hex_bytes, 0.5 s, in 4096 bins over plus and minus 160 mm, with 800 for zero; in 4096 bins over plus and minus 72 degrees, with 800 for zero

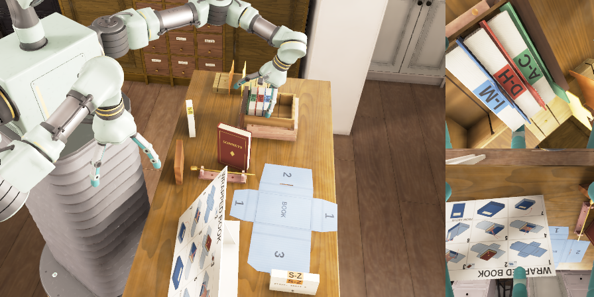R -236 750 686, 0 100 0, 61 0 79, 142, tips 0 -82 147, 71 41 147, -71 41 147. L 123 977 1194, -41 91 6, -90 -41 14, 142, tips 0 86 145, 72 -43 146, -71 -44 146. Base. Camera 1098, 0 72 69, 100 0 0

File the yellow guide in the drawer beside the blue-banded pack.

8008008008008008000008008008008008008008008008008058467607FE7FD80600080080080080D7FC7F97ED8047F9800800800
